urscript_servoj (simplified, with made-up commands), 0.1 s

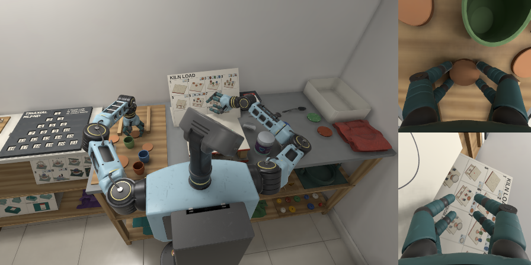R joints 62 56 -54 97 91 -43 -20, 628 -164 172, 61 64 -46, 28 37 89, 32, tips 19 -24 131, 19 25 131, -19 24 131, -19 -24 131. L joints 99 31 -115 56 -72 77 111, 607 272 24, 0 0 -100, 0 100 0, 42, tips 19 28 131, 19 -30 131, -19 -29 131, -19 29 131. Torso joints 638. Base. Camera -297 70 918, 69 -13 -72, -16 -99 2
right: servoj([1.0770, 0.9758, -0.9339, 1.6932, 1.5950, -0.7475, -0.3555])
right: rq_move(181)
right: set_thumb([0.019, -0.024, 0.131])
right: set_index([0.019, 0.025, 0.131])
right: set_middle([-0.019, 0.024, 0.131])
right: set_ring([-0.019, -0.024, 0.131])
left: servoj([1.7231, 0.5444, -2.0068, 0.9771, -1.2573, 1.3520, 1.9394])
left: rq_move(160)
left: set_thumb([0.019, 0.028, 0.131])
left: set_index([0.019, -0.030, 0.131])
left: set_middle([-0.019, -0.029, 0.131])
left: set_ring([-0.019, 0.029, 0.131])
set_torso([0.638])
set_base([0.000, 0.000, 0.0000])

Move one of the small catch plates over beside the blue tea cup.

right: set_ring([-0.019, -0.025, 0.131])
left: servoj([1.7288, 0.5475, -2.0060, 0.9817, -1.2564, 1.3578, 1.9404])
left: rq_move(197)
left: set_thumb([0.019, 0.020, 0.129])
left: set_index([0.019, -0.016, 0.128])
left: set_middle([-0.019, -0.015, 0.128])
left: set_ring([-0.019, 0.015, 0.128])
set_base([0.000, 0.000, -0.0002])
